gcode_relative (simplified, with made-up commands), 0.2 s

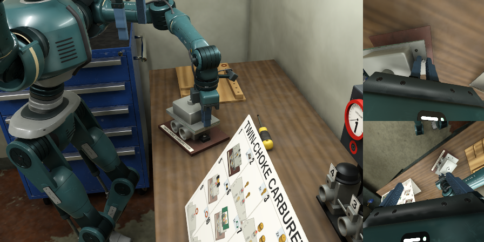R 389 -147 411, 0 0 -100, 0 100 0, 110. L 540 -38 89, -3 4 -100, 45 -89 -5, 13. Base. Camera 738 -925 674, -25 80 -54, 96 26 -5

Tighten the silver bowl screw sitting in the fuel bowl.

T2 G91 G1 X-0.1 Y0.2 Z0.0 A0.5 B-1.1 C21.9 S12.9
